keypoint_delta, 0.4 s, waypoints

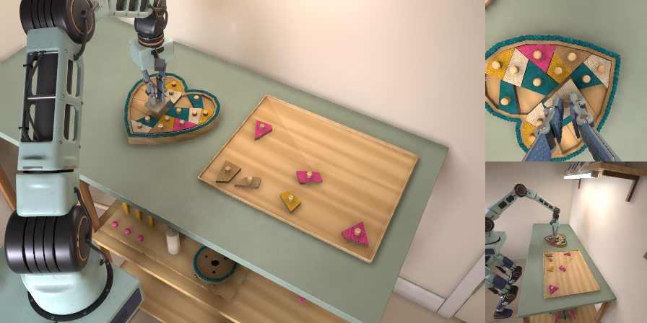R -201 890 1008, -2 100 1, -82 -1 -57, 12. Base. Camera 974, 3 75 66, 100 -4 0

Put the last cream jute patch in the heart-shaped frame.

R498513501495500491515501505 B500500500
